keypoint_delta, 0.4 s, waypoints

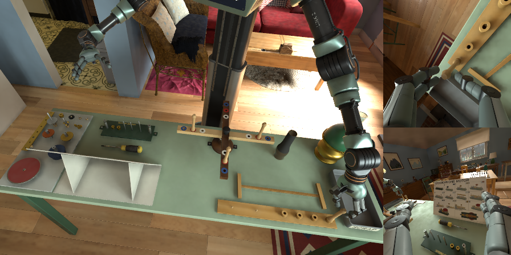R -401 598 808, 33 7 -94, -93 17 -32, 126, tips 0 -75 146, 12 74 147, -12 74 147. L 596 788 298, 15 93 -33, -37 36 85, 28, tips 0 23 145, 12 -22 146, -12 -22 146. Base. Camera 916, 4 76 64, 100 -5 0

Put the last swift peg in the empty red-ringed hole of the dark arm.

R500500501500500500500500500i500500500m500500500 L500504500502498496498501505t500496500i500504500m500504500 B501499500
